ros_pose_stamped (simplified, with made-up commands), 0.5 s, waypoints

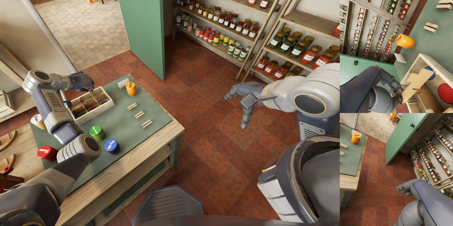R 329 -274 1049, 0 0 -100, 100 0 0, 96, tips 15 -12 123, 21 106 124, 4 106 125, -13 107 122, -28 104 102. L 681 306 891, 43 18 -88, -47 88 -5, 0, tips 15 -40 124, 24 -53 125, 6 -53 125, -10 -41 57, -21 -40 54. Base. Camera 104 -13 1429, 55 -10 -83, -18 -98 0
right_pose: {position: {x: 0.3292, y: -0.2738, z: 1.0492}, orientation: {x: -0.708, y: -0.707, z: 0.000, w: 0.001}}
right_gripper: {position: 0.0960}
right_thumb: {thumb_x: 0.0149, thumb_y: -0.0120, thumb_z: 0.1231}
right_index: {index_x: 0.0211, index_y: 0.1056, index_z: 0.1242}
right_middle: {middle_x: 0.0039, middle_y: 0.1063, middle_z: 0.1253}
right_ring: {ring_x: -0.0125, ring_y: 0.1067, ring_z: 0.1216}
right_little: {little_x: -0.0282, little_y: 0.1044, little_z: 0.1022}
left_pose: {position: {x: 0.6814, y: 0.3061, z: 0.8906}, orientation: {x: -0.243, y: 0.939, z: 0.036, w: 0.241}}
left_gripper: {position: 0.0000}
left_thumb: {thumb_x: 0.0152, thumb_y: -0.0395, thumb_z: 0.1242}
left_index: {index_x: 0.0241, index_y: -0.0530, index_z: 0.1254}
left_middle: {middle_x: 0.0059, middle_y: -0.0531, middle_z: 0.1250}
left_ring: {ring_x: -0.0102, ring_y: -0.0410, ring_z: 0.0573}
left_little: {little_x: -0.0211, little_y: -0.0404, little_z: 0.0543}
base: {forward: 0.0000, left: 0.0000, turn_left: 0.000}

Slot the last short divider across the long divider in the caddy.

right_pose: {position: {x: 0.3292, y: -0.2736, z: 1.0492}, orientation: {x: -0.708, y: -0.707, z: 0.000, w: 0.001}}
left_pose: {position: {x: 0.6804, y: 0.3062, z: 0.8836}, orientation: {x: -0.243, y: 0.937, z: 0.036, w: 0.247}}
left_thumb: {thumb_x: 0.0162, thumb_y: -0.0503, thumb_z: 0.1205}
left_index: {index_x: 0.0221, index_y: -0.0474, index_z: 0.1228}
left_middle: {middle_x: 0.0054, middle_y: -0.0485, middle_z: 0.1223}
left_ring: {ring_x: -0.0105, ring_y: -0.0410, ring_z: 0.0567}
left_little: {little_x: -0.0202, little_y: -0.0404, little_z: 0.0549}
base: {forward: 0.0000, left: 0.0000, turn_left: -0.001}
